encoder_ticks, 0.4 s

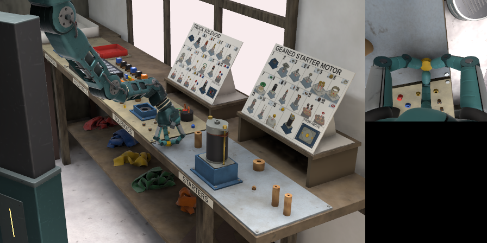R joints 3 30 49 -41 -70 -96, 548 -91 9, 0 0 -100, -26 97 0, 19, tips 0 -18 135, 16 9 136, -15 9 136. Torso joints 827. Base. Camera -1070 -1146 951, 78 48 -40, 52 -85 0
2080,2387,2604,1583,1253,953,19,0,-18,135,16,9,136,-15,9,136,827,0,0,2048

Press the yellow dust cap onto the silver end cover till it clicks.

2079,2359,2842,1609,1078,835,5,0,-13,132,8,4,131,-7,4,131,827,0,0,2048
